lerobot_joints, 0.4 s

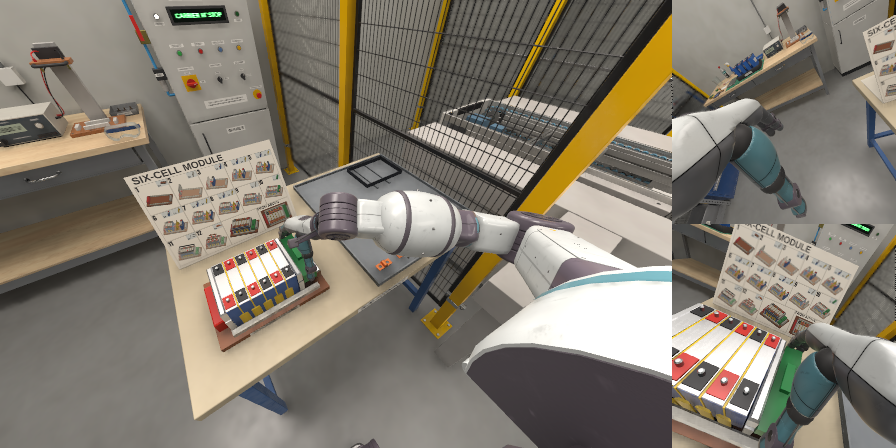R joints 57 54 -54 133 35 -74 66, 567 -119 88, -1 21 -98, 100 9 1, 119, tips 22 -28 144, 30 142 147, 6 142 149. L joints 61 119 -41 135 77 -53 57, 456 519 330, 1 0 -100, -94 -34 0, 119, tips 21 13 152, 30 -130 154, 6 -130 154. Torso joints 507. Base. Head -28 46. Camera 169 -38 618, 61 -33 -72, -47 -88 0
{"right_j1.pos": 56.9, "right_j2.pos": 54.1, "right_j3.pos": -53.9, "right_j4.pos": 132.7, "right_j5.pos": 34.6, "right_j6.pos": -74.1, "right_j7.pos": 66.5, "right_grip.pos": 100, "right_thumb_x.pos": 21.8, "right_thumb_y.pos": -27.7, "right_thumb_z.pos": 144.1, "right_index_x.pos": 30.1, "right_index_y.pos": 141.7, "right_index_z.pos": 147.1, "right_middle_x.pos": 6.4, "right_middle_y.pos": 141.6, "right_middle_z.pos": 148.5, "left_j1.pos": 60.6, "left_j2.pos": 119.5, "left_j3.pos": -41.3, "left_j4.pos": 134.9, "left_j5.pos": 77.2, "left_j6.pos": -52.8, "left_j7.pos": 57.0, "left_grip.pos": 100, "left_thumb_x.pos": 21.4, "left_thumb_y.pos": 13.5, "left_thumb_z.pos": 151.9, "left_index_x.pos": 29.9, "left_index_y.pos": -129.6, "left_index_z.pos": 153.6, "left_middle_x.pos": 5.8, "left_middle_y.pos": -130.1, "left_middle_z.pos": 154.5, "t1.pos": 506.9, "forward.pos": 0.0, "left.pos": 0.0, "turn_left.pos": 0.0, "pan.pos": -28.0, "tilt.pos": 45.9}

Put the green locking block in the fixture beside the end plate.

{"right_j1.pos": 54.7, "right_j2.pos": 53.4, "right_j3.pos": -54.8, "right_j4.pos": 131.4, "right_j5.pos": 31.4, "right_j6.pos": -72.5, "right_j7.pos": 67.0, "right_grip.pos": 100, "right_thumb_x.pos": 20.5, "right_thumb_y.pos": -16.5, "right_thumb_z.pos": 148.1, "right_index_x.pos": 29.0, "right_index_y.pos": 119.8, "right_index_z.pos": 154.0, "right_middle_x.pos": 6.9, "right_middle_y.pos": 130.0, "right_middle_z.pos": 151.1, "left_j1.pos": 60.6, "left_j2.pos": 119.5, "left_j3.pos": -41.4, "left_j4.pos": 134.9, "left_j5.pos": 77.2, "left_j6.pos": -52.7, "left_j7.pos": 57.0, "left_grip.pos": 100, "left_thumb_x.pos": 21.3, "left_thumb_y.pos": 13.5, "left_thumb_z.pos": 151.9, "left_index_x.pos": 30.0, "left_index_y.pos": -129.5, "left_index_z.pos": 153.6, "left_middle_x.pos": 5.8, "left_middle_y.pos": -130.1, "left_middle_z.pos": 154.5, "t1.pos": 507.0, "forward.pos": -0.2, "left.pos": -0.2, "turn_left.pos": 0.0, "pan.pos": -27.9, "tilt.pos": 45.9}
